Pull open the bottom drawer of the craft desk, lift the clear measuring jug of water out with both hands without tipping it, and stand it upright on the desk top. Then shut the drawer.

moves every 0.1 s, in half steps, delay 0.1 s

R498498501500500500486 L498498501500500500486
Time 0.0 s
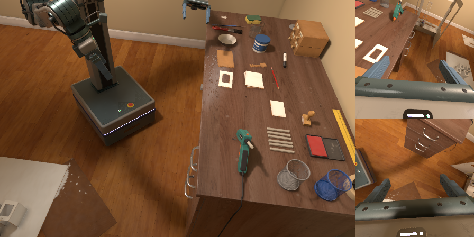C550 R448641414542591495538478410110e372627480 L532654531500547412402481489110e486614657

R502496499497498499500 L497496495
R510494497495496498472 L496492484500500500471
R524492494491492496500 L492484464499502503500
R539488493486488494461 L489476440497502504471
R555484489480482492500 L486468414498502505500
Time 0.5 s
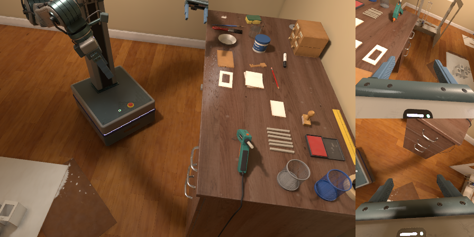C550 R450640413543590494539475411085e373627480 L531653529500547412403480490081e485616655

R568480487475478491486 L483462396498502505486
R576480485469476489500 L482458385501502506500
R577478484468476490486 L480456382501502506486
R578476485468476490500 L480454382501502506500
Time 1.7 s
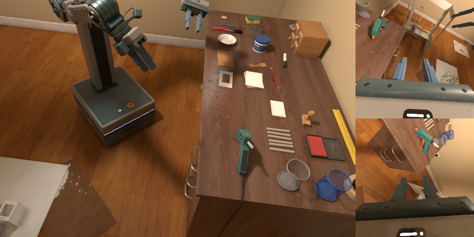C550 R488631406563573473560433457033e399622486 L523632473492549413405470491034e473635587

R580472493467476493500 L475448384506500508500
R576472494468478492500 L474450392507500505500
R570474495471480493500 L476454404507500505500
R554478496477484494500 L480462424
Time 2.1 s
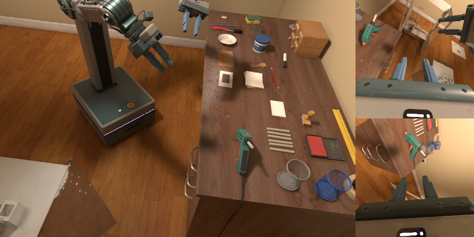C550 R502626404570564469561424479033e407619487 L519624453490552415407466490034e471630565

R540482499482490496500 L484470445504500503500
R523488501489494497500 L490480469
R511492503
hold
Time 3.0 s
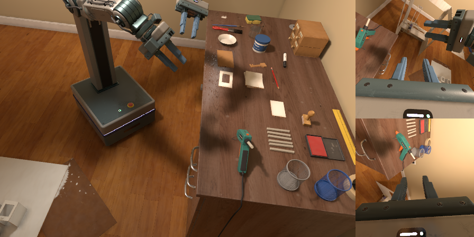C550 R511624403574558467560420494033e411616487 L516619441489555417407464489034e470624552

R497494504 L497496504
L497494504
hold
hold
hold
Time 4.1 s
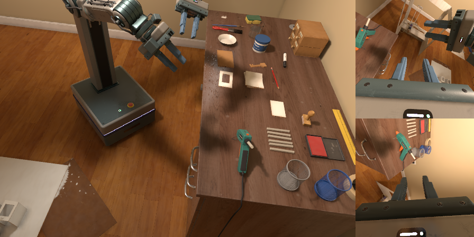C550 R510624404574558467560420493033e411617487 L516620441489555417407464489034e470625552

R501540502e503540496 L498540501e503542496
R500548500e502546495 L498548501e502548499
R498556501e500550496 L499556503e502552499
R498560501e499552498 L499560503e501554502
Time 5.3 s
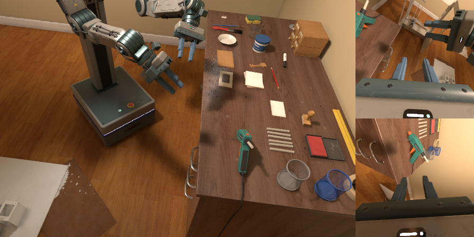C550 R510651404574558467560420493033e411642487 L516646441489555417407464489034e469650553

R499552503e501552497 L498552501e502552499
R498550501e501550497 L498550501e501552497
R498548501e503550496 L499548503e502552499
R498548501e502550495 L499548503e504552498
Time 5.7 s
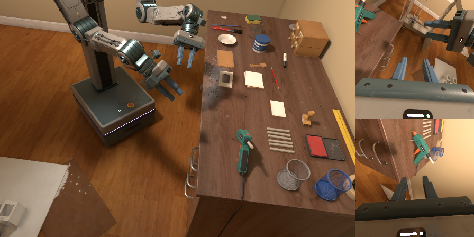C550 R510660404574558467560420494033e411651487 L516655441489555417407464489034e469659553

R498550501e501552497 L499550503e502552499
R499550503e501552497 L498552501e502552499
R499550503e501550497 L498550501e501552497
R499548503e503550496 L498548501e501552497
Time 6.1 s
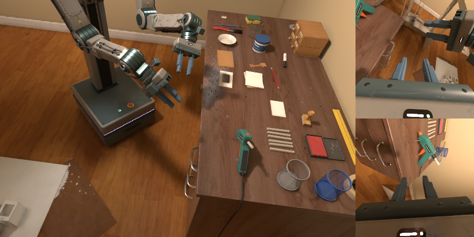C550 R510668404574558467560420494033e411660487 L516664442489555417407464489034e469668553

R498550501e501550497 L498550501e502552499
R498548501e501550497 L499550503e502552499
R498548501e501550497 L499548503e502552499
R498550501e501550497 L499550503e502552499
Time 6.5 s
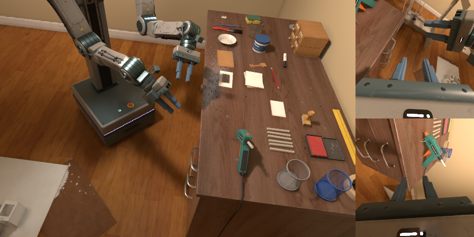C550 R510678404574558467560420493033e411671487 L516674441489555417407464489034e469679553

R499550503e501550497 L498550501e502552499
R499548503e501550497 L498550501e503550496
R499548503e501550497 L498548501e503550496
R498548501e503550496 L498548501e504550498
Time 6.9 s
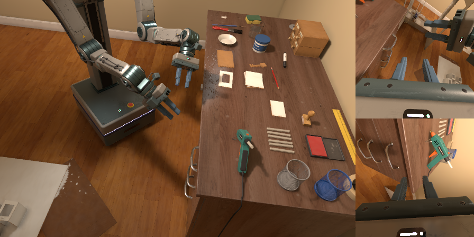C550 R510686404574558467560420494033e411678487 L516682442489555417407464489034e469686553

R498550501e501550497 L499550503e502552499
R498550501e501550497 L499550503e502552499
R498550501e501550497 L499550503e502552499
R498548501e503550496 L500548500e503550496
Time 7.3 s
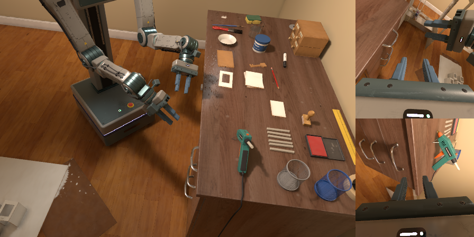C550 R510695404574558467560420493033e411687487 L516690442489555417407464489034e469694553

R498548501e503550496 L500548500e503552496
R499548503e503552496 L500550500e503552496
R499548503e503552496 L498548501e501552497
R499542503e503550496 L498542501e503552496
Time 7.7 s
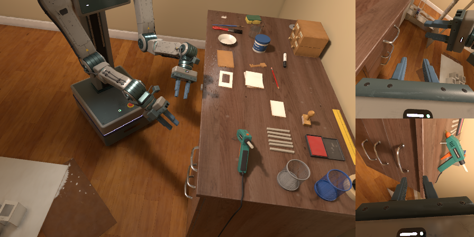C550 R510704404574558467560420493033e411695487 L516699441489555417407464489034e470703552

R498534501e504542495 L499532503e503544496
R500522500e504530495 L499522503e503532496
R500512500e503516496 L499512503e503518496
hold
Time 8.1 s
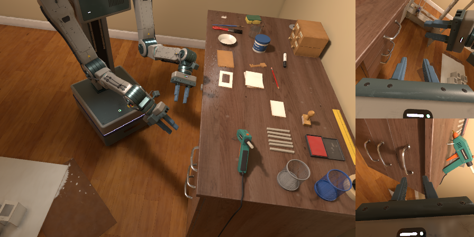C550 R510710404574558467560420493033e411703487 L516706442489555417407464489034e470711552

L498500501
hold
hold
R498500501 L500500500
R498504501e501504497 L500504500e502506499
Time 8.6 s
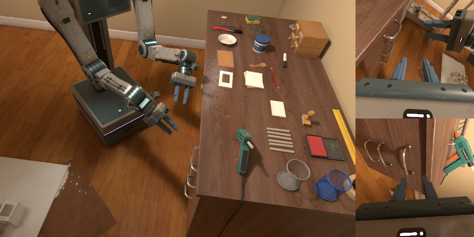C550 R510711404574558467560420493033e411704487 L516707442489555417407464489034e470712552

R499510503e501512497 L498512501e502512499
R499520503e501522497 L499520503e502522499
R499530503e501530497 L499530503e502532499
R498538501e501540497 L499538503e502540499
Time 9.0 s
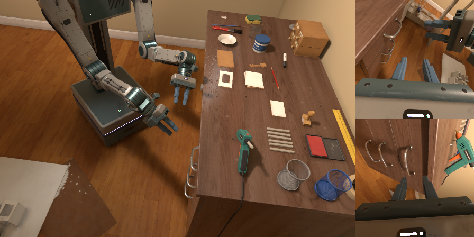C550 R510714404574558467560420493033e411706487 L516709442489555417407464489034e470714552

R498546501e501546497 L498546501e502548499
R498554501e501550497 L500554500e500552500
R500562500e499552498 L500562500e499554503
R500558500e499552498 L498558501e501554502
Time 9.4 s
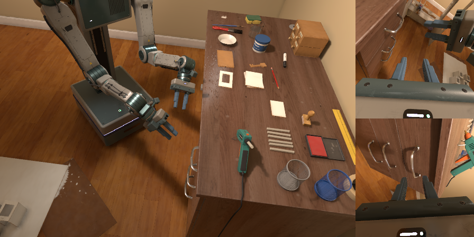C550 R510722404574558467560420493033e411714487 L516718441489555417407464489034e470721552

R498554501e501552497 L499556503e500554500
R499550503e501552497 L498550501e502552499
R499550503e501552497 L498550501e502552499
R499550503e501552497 L498552501e502552499
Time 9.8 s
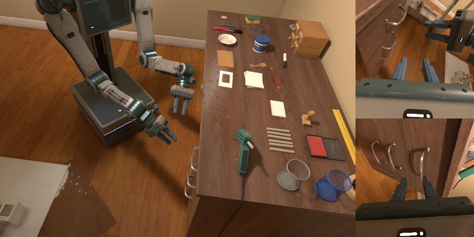C550 R510732404574558467560420494033e411723487 L516727442489555417407464489034e470731553

R498552501e501552497 L498552501e502552499
R498550501e501552497 L499550503e502552499
R500552500e501552497 L501550502e502552499
R500550500e501552497 L501550502e502552499
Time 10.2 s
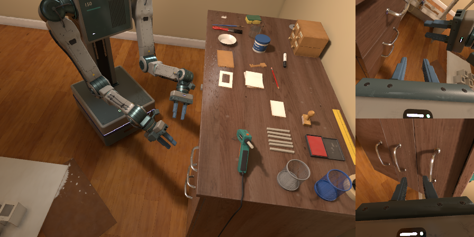C550 R510741404574558467560420493033e411732487 L516736442489555417407464489034e469739553

R500548500e501552497 L500550500e502552499
R498550501e501552497 L498552501e502552499
R498550501e501552497 L498550501e502552499
R499550503e501552497 L498550501e502552499
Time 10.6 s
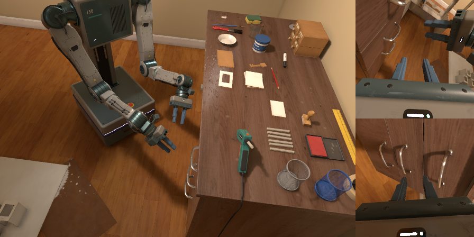C550 R510750404574558467560420493033e411741487 L516746442489555417407464489034e470748553

R499548503e501552497 L498548501e502552499
R499550503e502552499 L500550500e502552499
R498550501e501552497 L500550500e502552499
R500550500e501552497 L500550500e502552499
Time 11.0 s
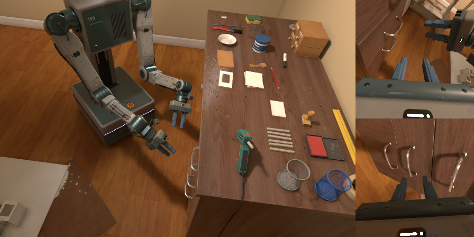C550 R510759404574558467560420493033e411750487 L516754441489555417407464489034e470757552

R500552500e501552497 L499552503e500554500
R500550500e501552497 L499550503e500554500
R498552501e501552497 L499552503e500554500
R498548501e501552497 L500548500e502552499
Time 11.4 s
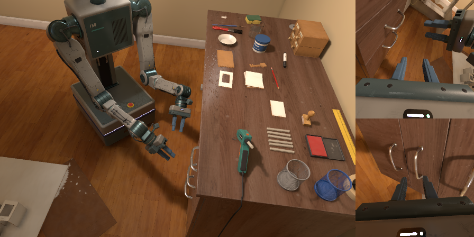C550 R510768404574558467560420494033e411759487 L516764442489555417407464489034e470766553

R498548501e501552497 L500550500e502552499
R499548503e501552497 L500548500e502552499
R501550502e502552499 L498550501e500552500
R501552502e502552499 L498550501e500552500
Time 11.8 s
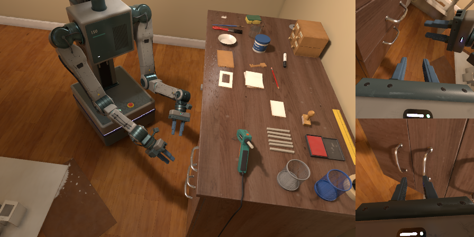C550 R510777404574558467560420493033e411767487 L516772442489555417407464489034e470775552

R500552500e501552497 L498552501e500552500
R498550501e501552497 L500552500e500552500
R498548501e501552497 L500548500e502552499
R498548501e501552497 L501548502e502552499
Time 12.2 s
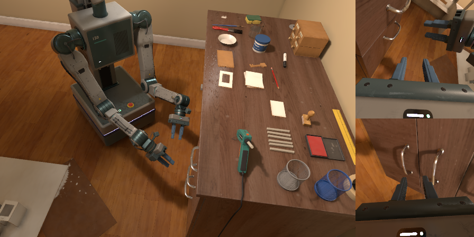C550 R510786404574558467560420494033e411776487 L516781441489555417407464489034e470784552

R500550500e501552497 L499548503e500552500
R500548500e501550497 L499548503e500552500
R500542500e503550496 L498544501e501550497
R498534501e503546496 L500534500e502548495
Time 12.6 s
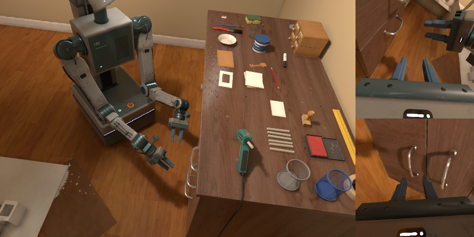C550 R510795404574558467560420493033e411785487 L516790442489555417407464489034e470793552

R498524501e503536496 L500524500e502536495
R501514502e502522499 L500514500e501522497
hold
hold
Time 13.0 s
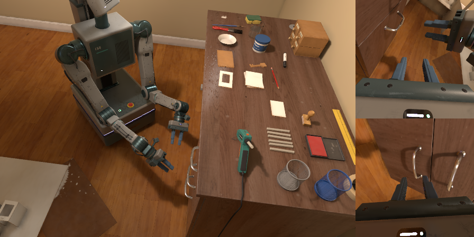C550 R510799404574558467560420493033e411792486 L516794442489555417407464489034e470800552

R498500501
hold
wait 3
R505502497
R514508492
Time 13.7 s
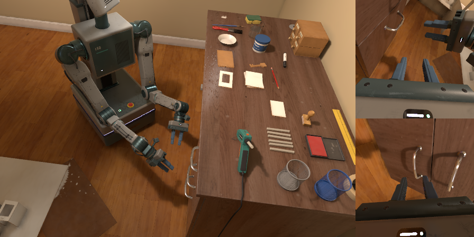C550 R510799404574558467560420493033e411792487 L516795442489555417407464489034e470800552

R534522484
R553538476
R570552470
R579560465
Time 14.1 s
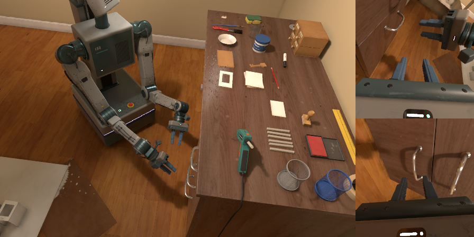C550 R515803401574558467560420494033e414790484 L516795442489555417407464489034e470800552

R577560466
R572556469
R559544475
R547534482
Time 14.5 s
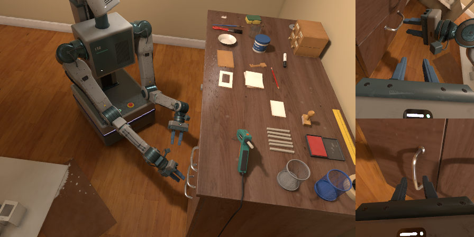C550 R528813395575558467560420494033e422779476 L516795442489555417407464489034e470800552

R532524488
R519514492498500501466
R509506495
hold
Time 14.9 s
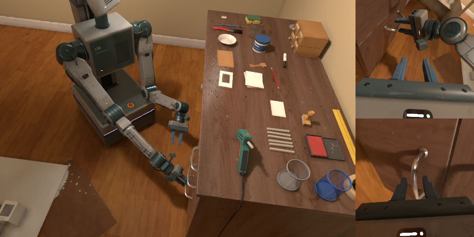C550 R535819392575558467560420494033e428767470 L516795442489555417407464489034e470800552

R500498500
hold
hold
hold
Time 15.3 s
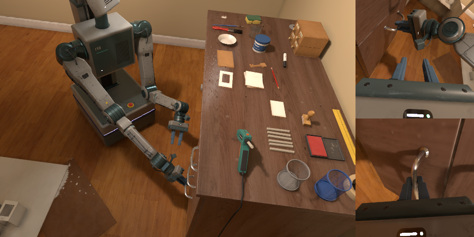C550 R535819392574558467560420493012e429766469 L516795442489555417407464489034e470800552

R496496502
R492496502
R480496504
R463498504
R441498504
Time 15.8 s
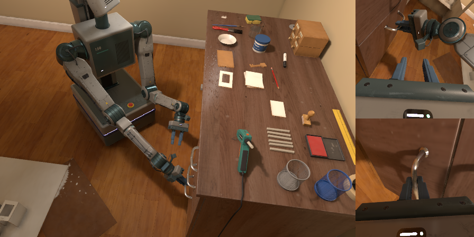C550 R534819392574558467559420493012e428767470 L517795442489555417407464489034e470800552

R421498506
R402500507498498501500 L498496501500498500500
R387500508
R376500510
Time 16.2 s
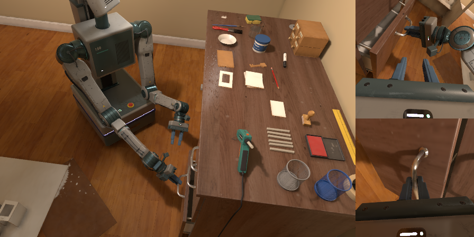C550 R522819394575558467559420492012e420780475 L516795442489555417407464488034e470800552

R373502509 L500498500500500500500
R373502509
R373502509
R373502509 L498496501
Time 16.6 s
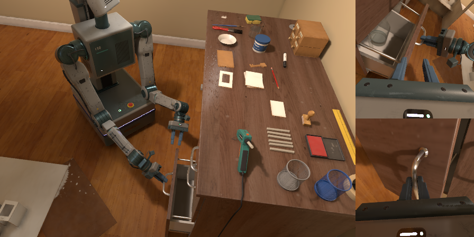C550 R502819396575558467559420493012e404794482 L516795442489555417408464488034e470800552

R373502509
R373504509
R373504509
R379502510497502504500
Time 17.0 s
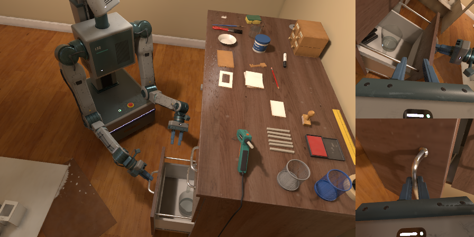C550 R482819398575558468559419492012e388802485 L516795442489555417408464488034e470800552

R386502511498504508500
R403500513498506508500
R418498512
R439498512
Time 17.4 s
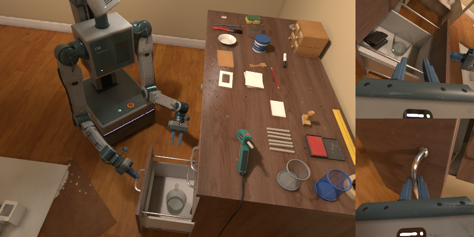C550 R465819400573559466560420491011e371806487 L516795441489555417408464488034e470800552

R456498510
R471498509497498504500
hold
hold
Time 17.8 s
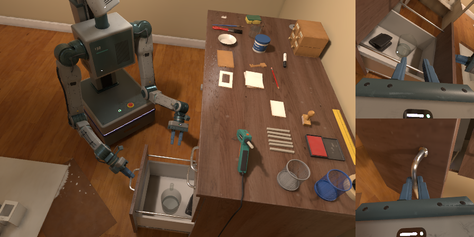C550 R458819400572559465560421490011e363807488 L516795441489555417408464488034e470800552

hold
R486498508 L501498493496500500500
R479498507 L501498481491500500500
R471498509 L505500463481500499500
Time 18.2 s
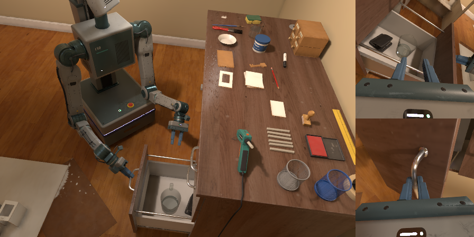C550 R458819400572560465560421490011e363807488 L516795441489554416408464488034e470800552

R464498510 L509500445472500499500
R462498509 L513502427465498498500
R460498510 L517500416458496498500
R464498510 L517498409455494497500
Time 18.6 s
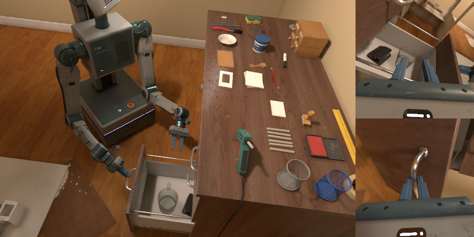C550 R453819401572560465560421490011e358807488 L518796431490540409407463494034e471799551

R469498510497496504523 L517496409453492498500
L514494411457490500500
R484496508 L512494416460488501500
R486492508 L509494423465488503500
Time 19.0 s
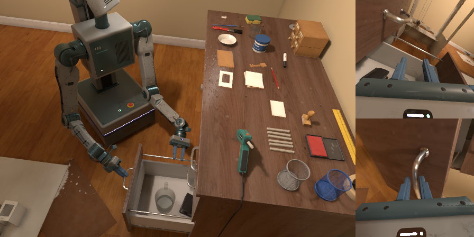C550 R449819402572560465561421491030e353806488 L520795416494516401407463500034e473796545

R487486505 L508498430470486503500
R480472506499498503500 L506498435475484504500
R478456505498496505500 L507500442480482504500
R483438498497492511500 L510502447487480505500
